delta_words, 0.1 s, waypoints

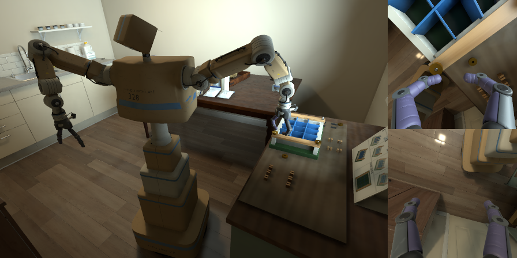R -679 565 910, 0 100 0, 96 0 -29, 126, tips 0 -74 146, 0 74 147. L 420 584 946, 0 100 0, 38 0 -92, 39, tips 0 28 130, 0 -28 130. Base. Camera 713, -3 49 87, 100 6 0

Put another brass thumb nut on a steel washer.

R right 0 tipaway 0 L right 4 down 3 near 6 ccw 16 close 1t500500500i500500500 B499500500
